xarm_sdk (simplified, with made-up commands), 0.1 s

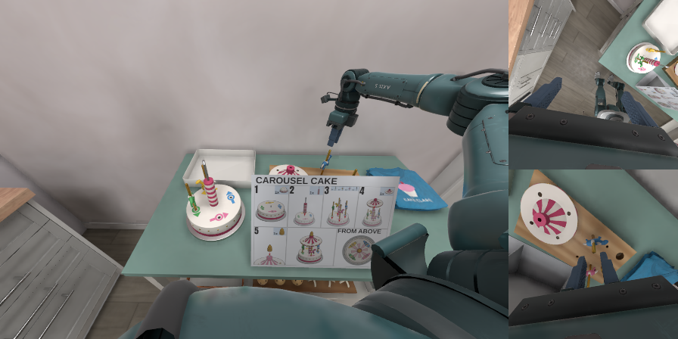R 511 -517 215, -1 1 -100, 38 -92 -1, 26. L 458 315 538, 0 0 -100, 0 -100 0, 110. Base. Head -22 41. Camera 108 -32 557, 70 -28 -66, -37 -93 0
right.set_servo_cartesian([511.0, -516.6, 215.5, -179.3, 0.2, 22.4])
right.set_gripper_position(203)
left.set_servo_cartesian([458.2, 315.4, 537.9, 180.0, 0.0, 0.1])
left.set_gripper_position(850)
base.move(0.0, 0.0, 0.0)
head.move(-21.9, 41.0)

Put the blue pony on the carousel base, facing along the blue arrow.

right.set_servo_cartesian([511.1, -518.8, 215.5, -179.6, 0.0, 22.1])
left.set_servo_cartesian([457.9, 315.6, 537.9, 180.0, 0.0, 0.1])
base.move(0.0, -0.1, 0.0)
